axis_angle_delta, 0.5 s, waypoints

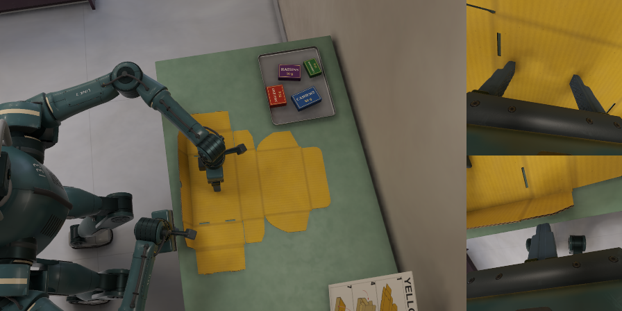R 433 -72 851, 17 19 -97, 6 -98 -18, 0. L 561 109 815, 1 0 -100, 3 -100 0, 90. Base. Camera 603 -391 2215, 1 37 -93, 100 -7 -2

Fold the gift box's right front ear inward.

right position: 5.9 -2.3 -0.9; rotation: -0.13 0.99 -0.01 10.4; gripper: 0.1
left position: -0.1 0.0 -1.4; rotation: 0.12 0.67 -0.73 0.8; gripper: 9.0
